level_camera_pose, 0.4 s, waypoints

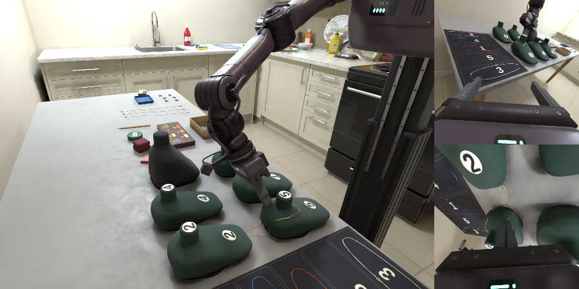R 126 400 492, 49 85 -19, -25 35 90, 1. L 467 408 335, -90 35 26, 19 -21 96, 110. Camera 1247, 1 45 89, 100 -2 0
R531600373549585481475535590001 L617602334410535526519479596110

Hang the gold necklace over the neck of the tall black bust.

R531598374549585481475534591000 L617602334410536525519480596110
